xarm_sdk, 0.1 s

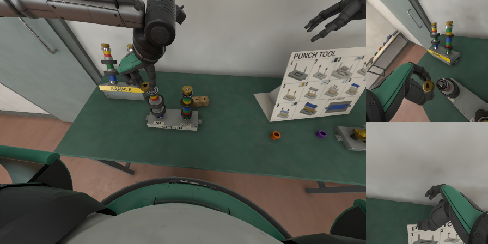R 659 -381 317, 9 50 -86, 99 -17 0, 70, tips 15 4 124, 24 89 125, 6 89 125, -10 40 66, -21 40 59. L 392 177 247, 0 1 -100, -31 -95 -1, 28, tips 15 -24 124, 24 -67 125, 6 -68 125, -10 -43 56, -22 -42 51. Base. Head 8 55. Camera 100 10 524, 52 8 -85, 14 -99 -1
right.set_servo_cartesian([658.5, -380.8, 316.8, 179.9, -30.3, 80.1])
right.set_gripper_position(619)
right.move_thumb(15.1, 4.4, 124.2)
right.move_index(24.1, 89.5, 125.1)
right.move_middle(5.9, 89.2, 125.1)
right.move_ring(-9.9, 40.2, 66.0)
right.move_little(-21.2, 39.5, 59.0)
left.set_servo_cartesian([392.4, 177.0, 246.8, -179.7, -0.1, -18.0])
left.set_gripper_position(251)
left.move_thumb(15.1, -24.2, 124.1)
left.move_index(23.7, -67.0, 125.3)
left.move_middle(6.4, -67.9, 125.0)
left.move_ring(-10.0, -43.1, 55.9)
left.move_little(-21.9, -41.9, 51.0)
base.move(0.0, 0.0, 0.0)
head.move(7.8, 54.7)

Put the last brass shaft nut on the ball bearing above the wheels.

right.set_servo_cartesian([658.1, -380.6, 317.1, 179.9, -30.3, 80.1])
right.move_thumb(15.1, 4.5, 124.2)
right.move_index(24.1, 89.6, 125.1)
right.move_middle(5.9, 89.1, 125.0)
right.move_ring(-9.9, 40.7, 65.5)
right.move_little(-21.7, 39.6, 58.2)
left.set_servo_cartesian([405.1, 173.6, 245.9, -179.7, 0.0, -18.0])
left.set_gripper_position(120)
left.move_thumb(16.0, -40.8, 120.1)
left.move_index(22.5, -59.1, 123.3)
left.move_middle(6.2, -59.6, 122.2)
left.move_ring(-10.2, -43.4, 55.7)
left.move_little(-21.3, -41.2, 51.2)
